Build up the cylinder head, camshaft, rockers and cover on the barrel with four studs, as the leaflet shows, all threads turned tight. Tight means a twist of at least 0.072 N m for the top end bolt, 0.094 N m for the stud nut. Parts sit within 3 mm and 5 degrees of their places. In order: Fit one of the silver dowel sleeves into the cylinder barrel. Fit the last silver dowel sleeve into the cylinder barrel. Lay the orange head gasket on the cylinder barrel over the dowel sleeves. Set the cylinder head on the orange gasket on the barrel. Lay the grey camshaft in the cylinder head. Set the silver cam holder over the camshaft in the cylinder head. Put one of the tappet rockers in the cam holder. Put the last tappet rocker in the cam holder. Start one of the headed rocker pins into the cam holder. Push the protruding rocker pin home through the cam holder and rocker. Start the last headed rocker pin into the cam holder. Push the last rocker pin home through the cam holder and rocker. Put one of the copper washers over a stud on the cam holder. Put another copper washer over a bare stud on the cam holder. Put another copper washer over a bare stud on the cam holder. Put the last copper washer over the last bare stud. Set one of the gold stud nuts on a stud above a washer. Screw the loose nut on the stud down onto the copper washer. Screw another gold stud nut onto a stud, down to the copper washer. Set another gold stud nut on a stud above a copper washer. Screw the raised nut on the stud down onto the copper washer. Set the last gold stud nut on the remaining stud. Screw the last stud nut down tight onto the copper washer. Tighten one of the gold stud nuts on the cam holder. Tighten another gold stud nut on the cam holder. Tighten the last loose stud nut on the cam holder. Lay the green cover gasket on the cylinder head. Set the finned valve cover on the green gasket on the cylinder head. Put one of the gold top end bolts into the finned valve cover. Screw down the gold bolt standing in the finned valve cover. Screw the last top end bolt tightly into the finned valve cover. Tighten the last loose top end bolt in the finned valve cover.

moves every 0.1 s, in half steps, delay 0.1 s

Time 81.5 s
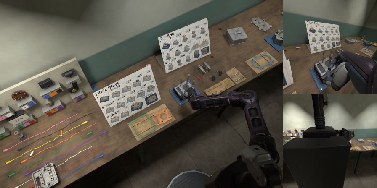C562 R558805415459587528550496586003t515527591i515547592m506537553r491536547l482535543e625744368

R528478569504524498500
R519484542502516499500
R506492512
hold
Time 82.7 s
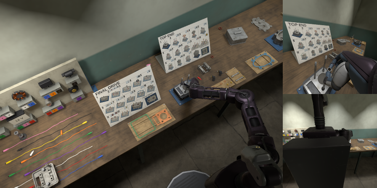C562 R564803432466587536564493576003t515527591i515547592m506537553r491536547l482535543e620743369

hold
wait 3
R498500496
R500502496500502500500
hold
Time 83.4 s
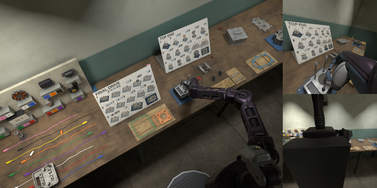C562 R563803432466587536565493576003t515527591i515547592m506537553r491536547l482535543e619743369

R499500498
R499502498
hold
R499502498
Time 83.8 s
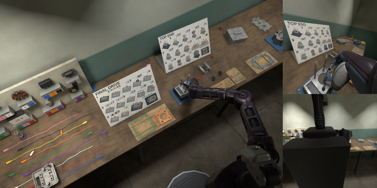C562 R563804432467587537565493576003t515527591i515547592m506537553r491536547l482535543e618744369

R499502498
R498502496
R500502496
R501504497
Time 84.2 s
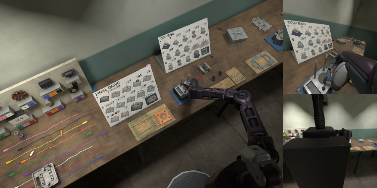C562 R563805432467587537565493576003t515527591i515547592m506537553r491536547l482535543e618744368

R499504498
R499504498
hold
hold
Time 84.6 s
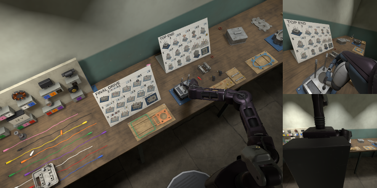C562 R563806432467587537565493576003t515527591i515547592m506537553r491536547l482535543e618745368

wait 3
R500498496
hold
hold
R501498497
hold
R501500497t500509497i502491494
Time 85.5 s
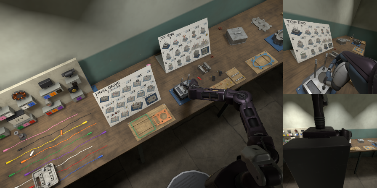C562 R563806432467587537565493576003t515527591i515547592m506537553r491536547l482535543e618745368

R501518497t501514493i503487490
R498540496t502517491i504485488
R498550496t502518490i504484488
R499548498500498500500e481520494
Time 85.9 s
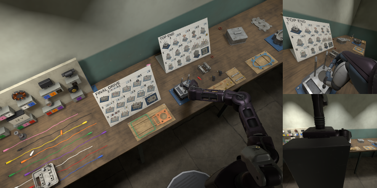C562 R564811432467587537565493575003t515527591i516547591m506537553r491536547l482535543e617748368

R501548497
R500548496
R498548496
R498546496
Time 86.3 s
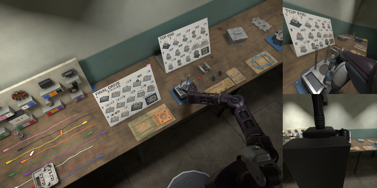C562 R564822432466587536565493576003t516527591i515547591m506537553r491536547l482535543e613753366

R501534497
R501522497
R498512496
hold
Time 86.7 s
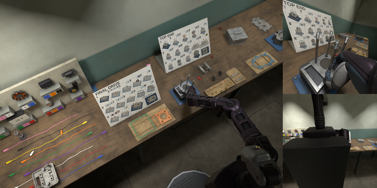C562 R564830432466587536565493576003t516527591i515547591m506537553r491536547l482535543e609759363

hold
hold
R501500497
R501504497
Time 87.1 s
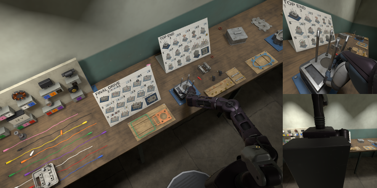C562 R563831432466587536565493576003t516527591i515547591m506537553r491536547l482535543e608759363

R499508498
R499510498
R498510496
hold
